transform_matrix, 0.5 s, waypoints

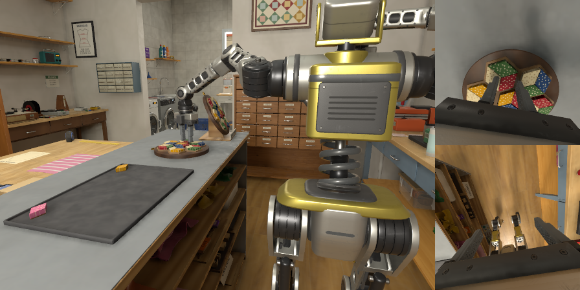R 394 -89 295, 0 0 -100, 0 -100 0, 110. L 380 596 45, 0 0 -100, -38 -92 0, 36. Base. Camera -755 106 313, 93 28 -24, 29 -96 -1
right matrix: 1.000 -0.002 0.001 0.394 -0.002 -1.000 0.001 -0.089 0.001 -0.001 -1.000 0.295; gripper: 0.110
left matrix: 0.924 -0.383 -0.002 0.380 -0.383 -0.924 -0.002 0.596 -0.001 0.003 -1.000 0.045; gripper: 0.036
base: 0.000 0.000 0.000

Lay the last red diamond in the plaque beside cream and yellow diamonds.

left matrix: 0.924 -0.383 -0.001 0.372 -0.383 -0.924 0.001 0.594 -0.001 -0.001 -1.000 0.091; gripper: 0.072
